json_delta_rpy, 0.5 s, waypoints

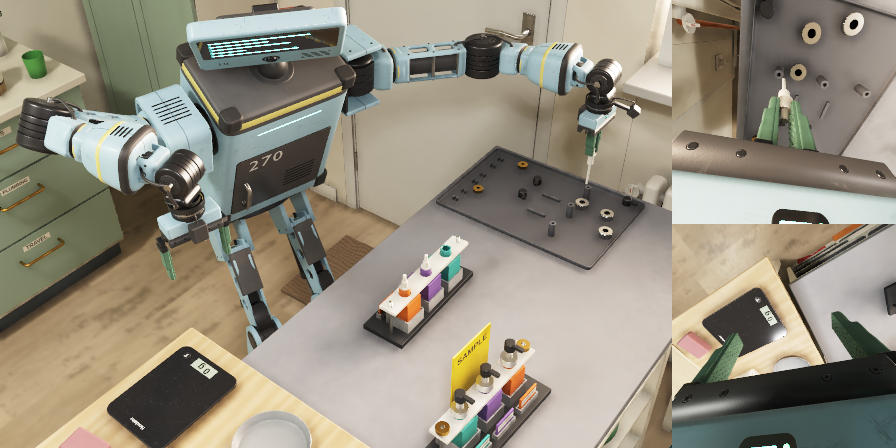R 403 -362 324, 0 0 -100, 0 100 0, 110. L 460 704 170, 0 0 -100, 26 -96 0, 13. Base. Camera 1574 -738 1362, -67 40 -63, 55 83 -6

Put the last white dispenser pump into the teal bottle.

{"left": {"position": {"x": 10.9, "y": -182.9, "z": 43.0}, "rotation": {"roll": -0.2, "pitch": 0.0, "yaw": 0.5}, "grip": 0.00}, "base": {"forward": -0.1, "left": 0.1, "turn_left": 0.0}}
